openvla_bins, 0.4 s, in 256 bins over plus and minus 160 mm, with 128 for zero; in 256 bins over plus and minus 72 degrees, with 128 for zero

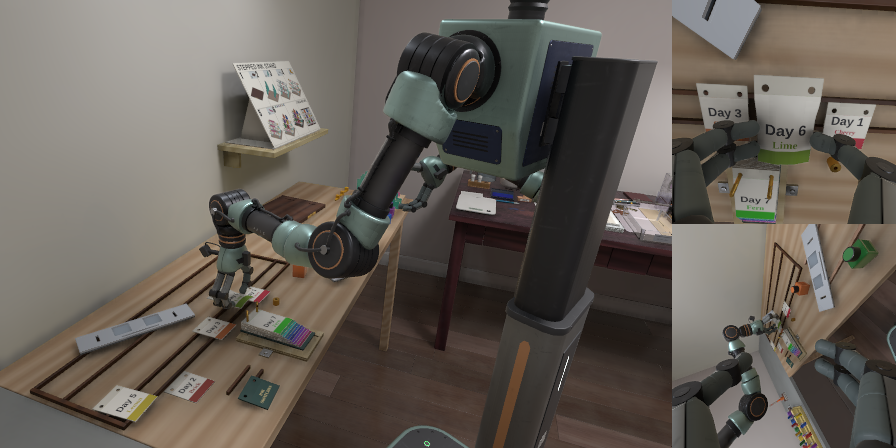R 168 -80 1157, -83 55 -12, 45 78 42, 67, tips 0 -43 142, 12 41 143, -12 41 143. L -239 179 1024, -5 92 38, 34 -34 88, 49, tips 0 35 133, 12 -31 131, -12 -32 131. Base. Camera 615, 5 -92 -39

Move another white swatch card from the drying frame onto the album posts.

128 128 128 128 128 128 135 128 128 128 128 128 128 128 128 128 130 102 117 128 128 128 92 128 128 128 128 128 128 128 128 128 128 128 128
